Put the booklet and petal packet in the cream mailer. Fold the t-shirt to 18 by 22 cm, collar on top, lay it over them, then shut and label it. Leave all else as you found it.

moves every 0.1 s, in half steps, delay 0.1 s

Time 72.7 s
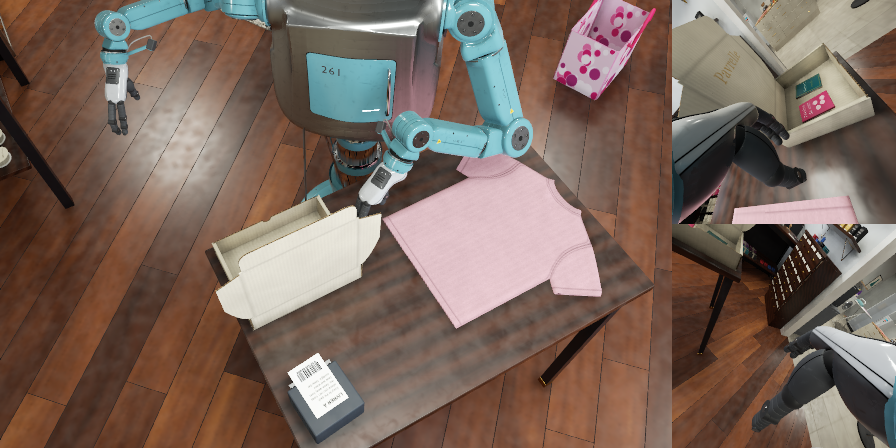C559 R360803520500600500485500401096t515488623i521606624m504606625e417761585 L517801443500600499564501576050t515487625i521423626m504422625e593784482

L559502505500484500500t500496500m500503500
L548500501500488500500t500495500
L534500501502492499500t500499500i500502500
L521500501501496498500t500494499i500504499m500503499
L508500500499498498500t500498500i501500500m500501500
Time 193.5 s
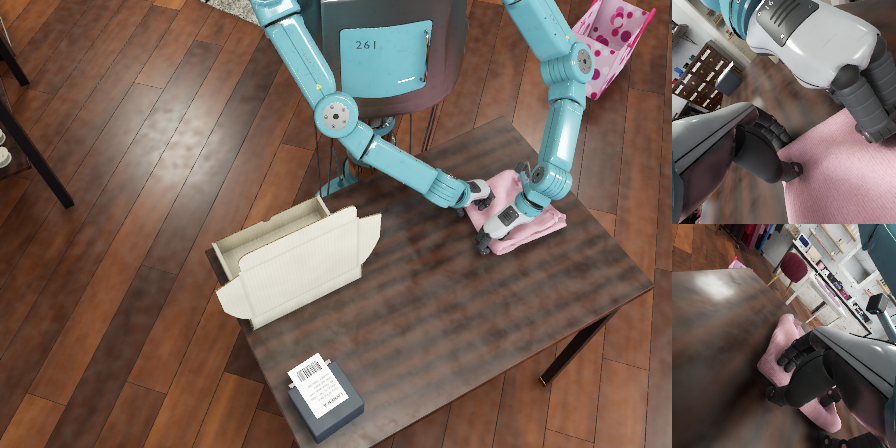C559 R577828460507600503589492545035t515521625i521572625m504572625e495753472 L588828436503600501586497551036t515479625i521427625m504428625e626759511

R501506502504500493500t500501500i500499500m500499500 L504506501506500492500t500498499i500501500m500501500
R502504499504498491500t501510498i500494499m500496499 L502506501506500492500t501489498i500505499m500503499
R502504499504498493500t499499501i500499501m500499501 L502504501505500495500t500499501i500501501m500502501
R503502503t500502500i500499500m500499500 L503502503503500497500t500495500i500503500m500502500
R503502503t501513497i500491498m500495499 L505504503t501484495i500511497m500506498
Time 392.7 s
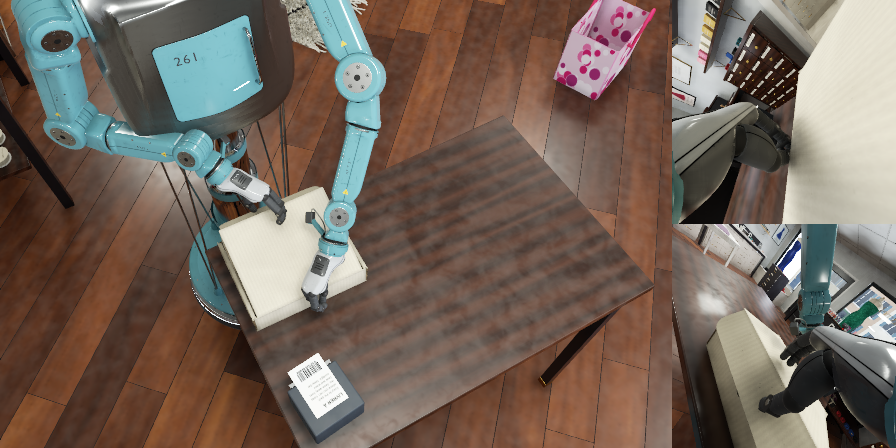C559 R454800440524596487585473455065t516506625i521586625m504586626e351757473 L485820394509598481549512586000t514458623i521449625m505450625e508726472

R500506494496500493500
R502506493496500493500t498504499
R504506491496500493500t498501500i500499501
R506508490t499502500i500500501m500501500
R507510488t498503500
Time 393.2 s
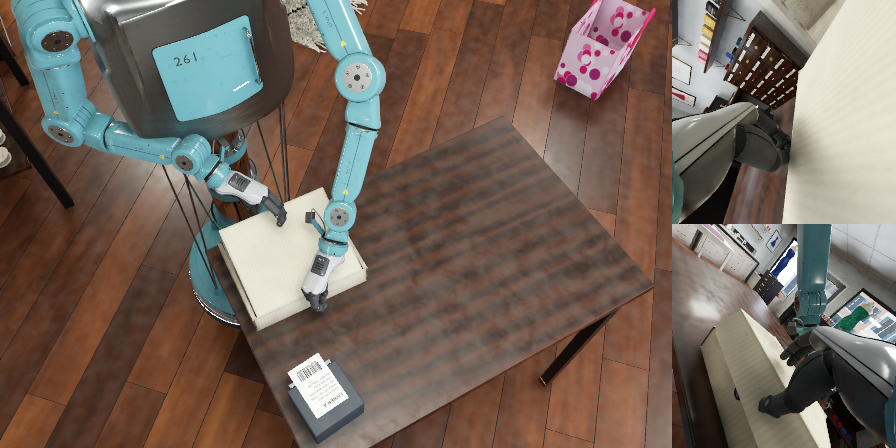C559 R454801439529595485584468456066t516505624i521586625m504586626e350756474 L485820394509598481549512586000t514458623i521449625m505450625e508726472

R506508486t498505500
R506506486497500497500t497506500
R507504488t497508500i500500499
R506502490t496509500
Rt496510500
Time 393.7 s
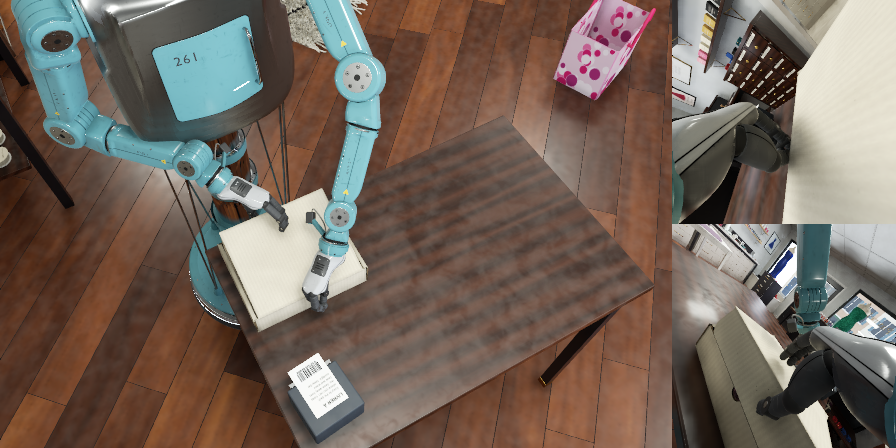C559 R456803437530594484583466456069t517502624i521586626m504587626e351757473 L485820394509598481549512586000t513458623i521449625m505450625e508726472

Rt495511500
Rt495512500
Rt496512500
Rt496513500
hold
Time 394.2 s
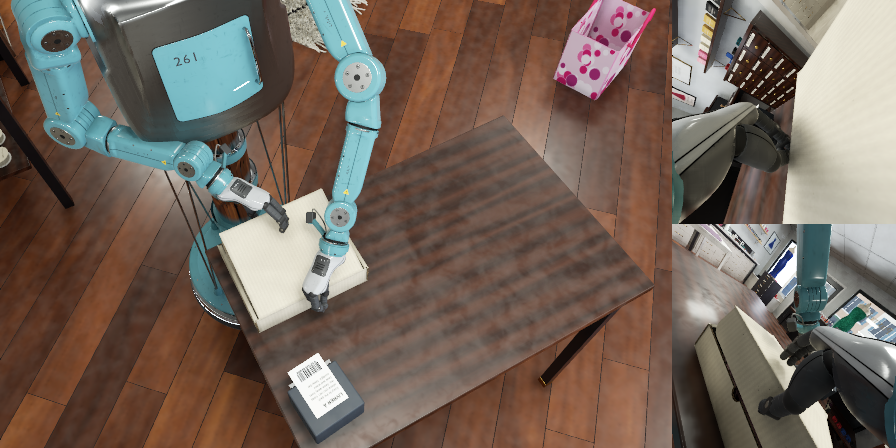C559 R456803437530594484583466456067t515504624i521586625m504587626e351757473 L485820394509598481549512586000t513458623i521449625m505450625e508726472

Rt497513500
Lt502499500i500503499
hold
Rt497512500
hold
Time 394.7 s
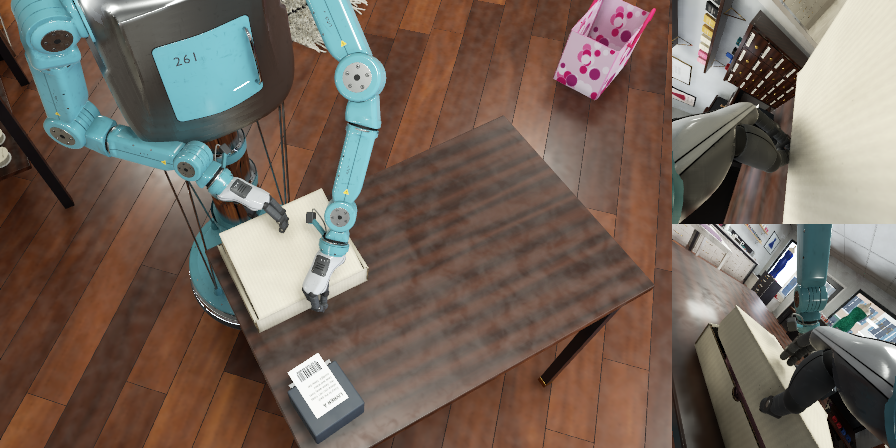C559 R455803437530594484583466456065t515506624i521586625m504587626e351757473 L485820394509598481549512586000t513458623i522449625m505450625e508726472

R505500495t498512499
R506500492t498512499
R506498492
R508496492
R508498490 Li499503499
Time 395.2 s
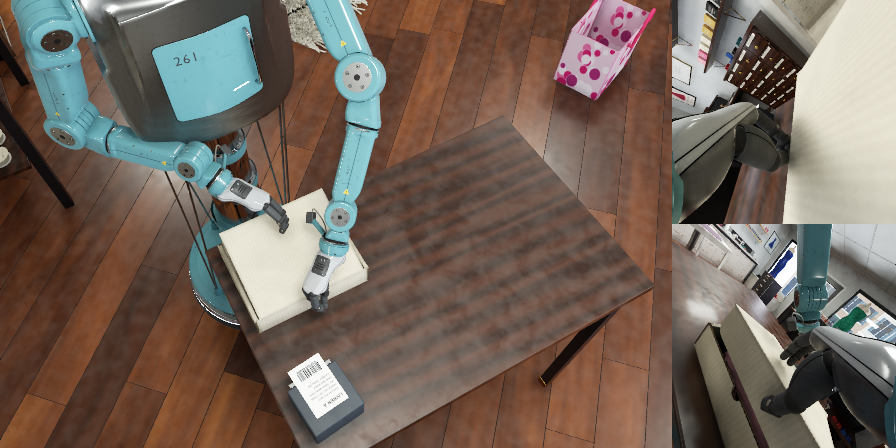C559 R456803436530594484583466456063t514508624i521586625m504587626e351757473 L485820394509598481549512586000t513458623i522449625m505450625e508726472

R508498490t499511500
hold
R506498492t499510500 Lm499500500
R506500492
R505502495497498497500
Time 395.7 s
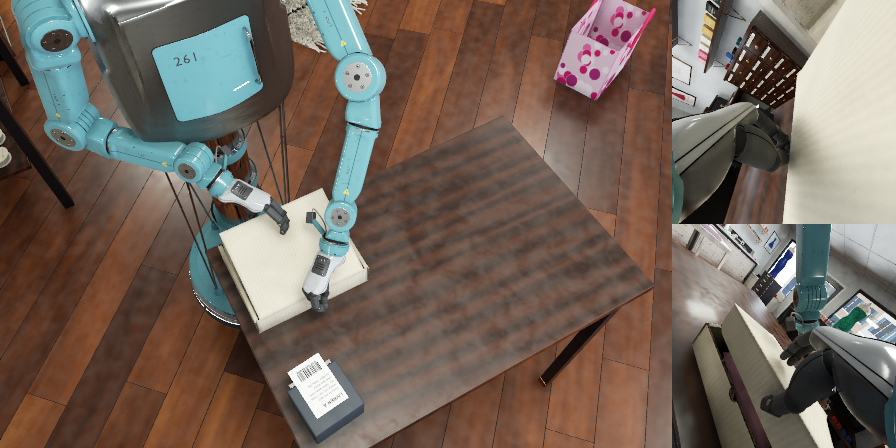C559 R456803435530594484583466456064t515508624i521586625m504587626e352757472 L485820394509598481549512586000t513458623i521449625m504450625e508726472

R505506496495498497500 Lm500501500
R504510499493500496500
R504512499493500496500t498510500
R502512499492500494500
R501512498492500494500
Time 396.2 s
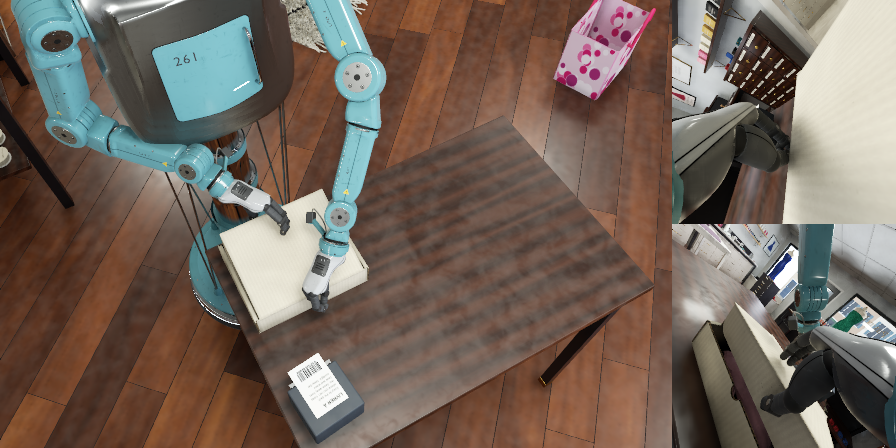C559 R456805436532593481582463457063t515509624i521586625m504587626e352757474 L485820394509598481549512586000t512458623i521449625m504450625e508726472

R502512499493500496500t498508500
R502512499493498496500t498507500
R502510499493498496500t498506500
R501508498495500495500
R501506498495500497500t498504500
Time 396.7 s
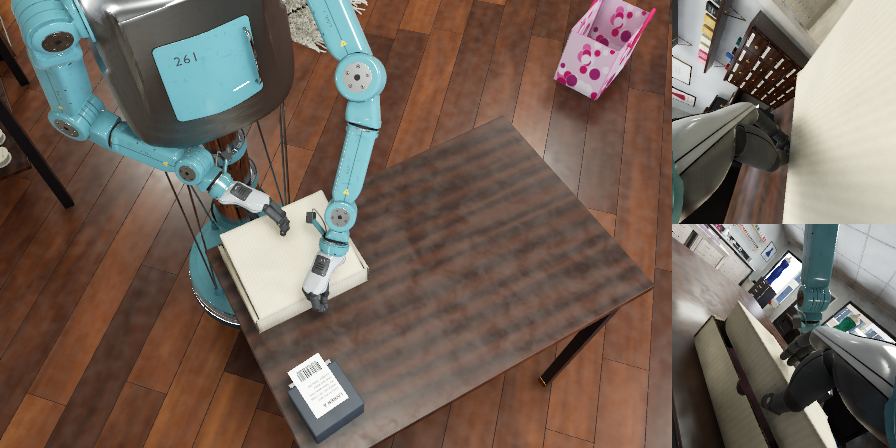C559 R456808436535590475581458460061t515511624i521586625m504587626e353756479 L485820394509598481549512586000t512458623i521449625m504450625e508726472

R503504497t498503500
Rt498502500
hold
Rt498502500
Rt498502500
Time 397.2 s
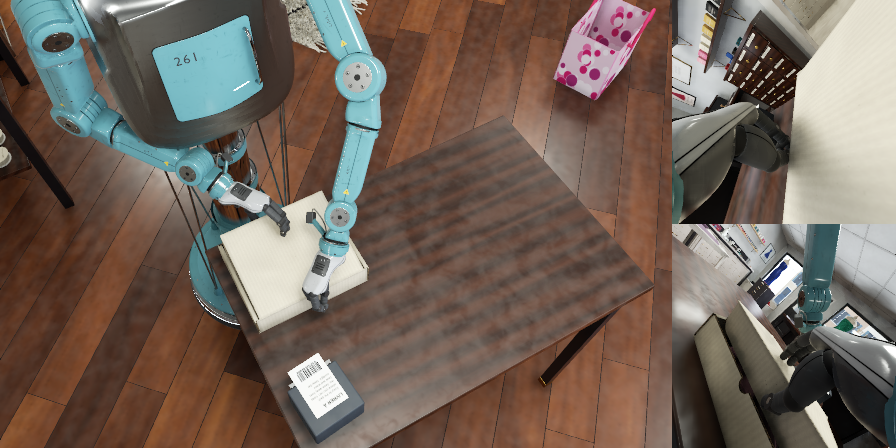C559 R456809436536590474581456461062t515509625i521586625m504587626e353756481 L485820394509598481549512586000t512458623i521449625m504450625e508726472

Rt498501500
R501500496500500500500
R499502498502498501500t497501500
R500504500503498503500
R498504501504498505500
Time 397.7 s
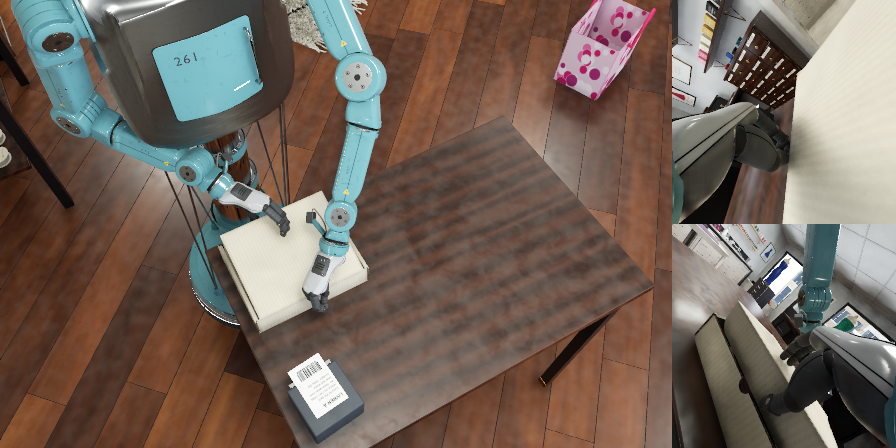C559 R456809437535590475581457460064t516508625i521586625m504587626e353756480 L485820394509598481549512586000t512458623i521449625m504450625e508726472

R498504501504498505500
R496506501506498507500t496501500i500501501m500501500
R497506503506498509500
R499506502505498511500t496500500i500500501m500501500
R498506501505498511500
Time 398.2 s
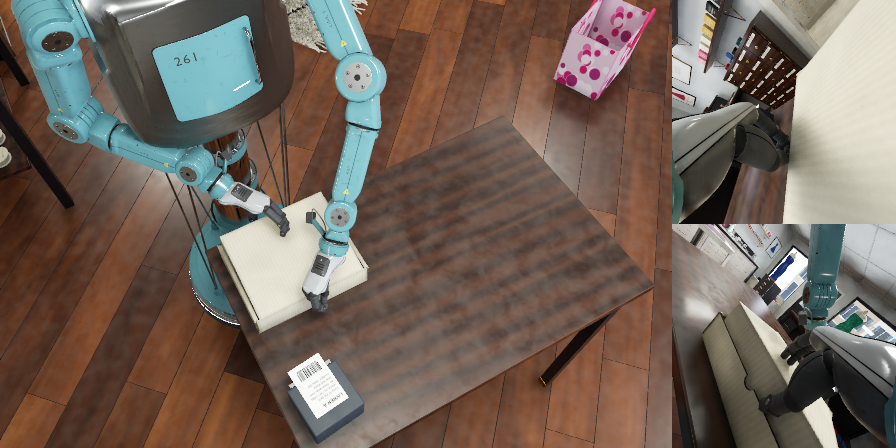C559 R455810438531593479584463459068t516506625i521589626m504588626e352757476 L485820394509598481549512586000t513458623i521450625m504450625e508726472

R498508501505498511500t497499500i501500500m500502500
R499508502505498511500
R497506503505500511500t499498500i501502500m500503500
R497506503505500511500t500498500m500502500
R499506502505500511500t502497500i500502500m500502500
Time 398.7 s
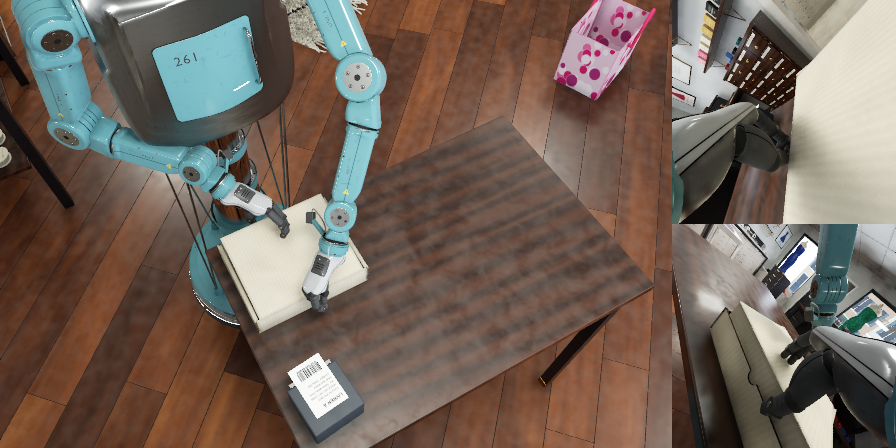C559 R454811438522596483587473459071t512504625i521591626m504591626e353757473 L485820394509598481549512586000t513458623i521450625m504450625e508726472

R499506502505500511500t503497500
R499508502505500511500t502497500i500503500m500503500
R497510503505500511500
R499508502505500509500t500497500i500503500m501503500
R499506502504500507500e506500486
